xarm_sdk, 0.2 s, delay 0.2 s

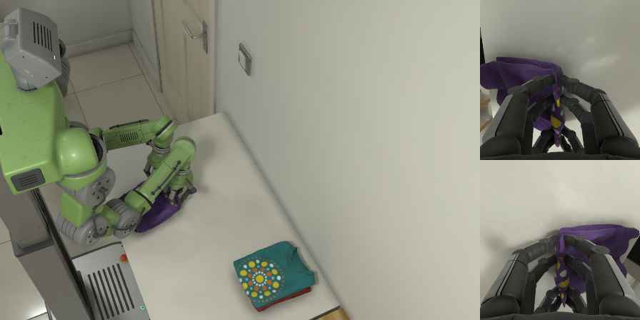R 365 -32 58, -17 -4 -98, -96 -24 17, 3, tips 18 -8 146, 18 11 147, -18 10 147, -18 -9 147. L 337 80 58, -17 -4 -98, 95 24 -18, 2, tips 18 5 146, 18 -13 146, -18 -13 147, -18 5 147. Base. Camera 62 -1042 1658, 29 53 -79, 90 -43 5
right.set_servo_cartesian([365.2, -32.5, 58.2, 170.0, 0.1, -76.1])
right.set_gripper_position(21)
right.move_thumb(18.4, -7.8, 146.5)
right.move_index(18.4, 11.3, 147.0)
right.move_middle(-18.4, 10.3, 146.7)
right.move_ring(-18.4, -9.4, 146.5)
left.set_servo_cartesian([337.1, 80.4, 57.9, -169.9, 0.0, 104.2])
left.set_gripper_position(16)
left.move_thumb(18.4, 5.1, 145.9)
left.move_index(18.4, -13.2, 146.1)
left.move_middle(-18.4, -12.7, 147.1)
left.move_ring(-18.4, 5.1, 146.7)
base.move(0.0, 0.0, 0.0)

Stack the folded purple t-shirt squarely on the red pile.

right.set_servo_cartesian([369.7, -37.4, 112.4, 178.0, 0.0, -77.3])
right.set_gripper_position(0)
right.move_thumb(18.5, 22.3, 127.7)
right.move_index(18.4, -32.3, 117.2)
right.move_middle(-18.4, -30.0, 117.4)
right.move_ring(-18.4, 31.9, 117.1)
left.set_servo_cartesian([344.1, 75.8, 112.4, -178.1, -0.3, 102.9])
left.set_gripper_position(0)
left.move_thumb(18.4, -22.5, 127.6)
left.move_index(18.4, 26.7, 119.4)
left.move_middle(-18.4, 30.1, 117.5)
left.move_ring(-18.4, -34.9, 115.9)
base.move(0.1, 0.0, 0.0)
